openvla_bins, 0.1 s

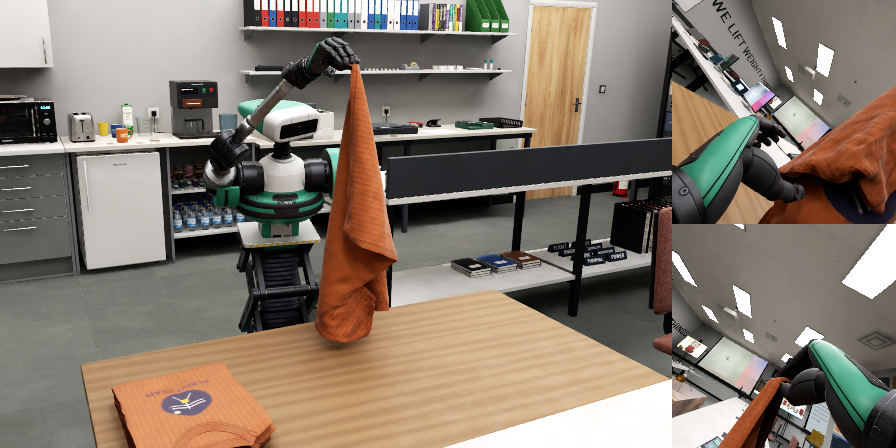R 44 -410 1639, 63 48 -61, 21 -86 -46, 0, tips 15 38 125, 22 51 126, 3 51 126, -12 46 122, -27 49 109. L 92 123 1919, 2 11 -99, -96 27 1, 78, tips 15 0 125, 21 -93 126, 4 -93 126, -12 -93 122, -27 -92 108. Base. Camera 819, 1 -97 -26

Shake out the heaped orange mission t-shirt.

128 128 128 128 128 128 0 128 128 128 128 128 128 128 128 128 128 128 128 128 128 128 128 129 119 128 128 128 208 128 128 128 128 128 128 128 128 128 128 128 128 128 128 128 128 128 128
